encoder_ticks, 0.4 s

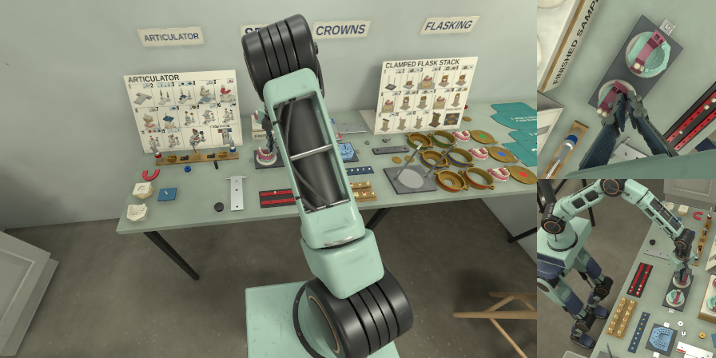R joints -17 49 -21 82 20 53 31, 612 42 67, 1 1 -100, -65 -76 -1, 7. Torso joints 394. Base. Camera -5 127 674, 61 -7 -79, -11 -99 0
1850,2605,1808,2978,2279,2648,2404,7,394,0,0,2048

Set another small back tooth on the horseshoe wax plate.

1850,2605,1808,2978,2279,2648,2404,11,394,0,0,2048
